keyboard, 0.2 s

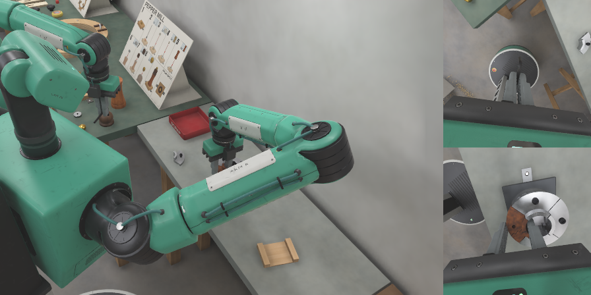R 43 873 881, -1 100 0, 85 1 53, 34. L -322 768 1010, -1 100 -1, 98 1 -20, 4. Base. Camera 1855, 3 66 75, 100 -5 0

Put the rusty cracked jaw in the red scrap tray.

R> r3 x34 L> x4
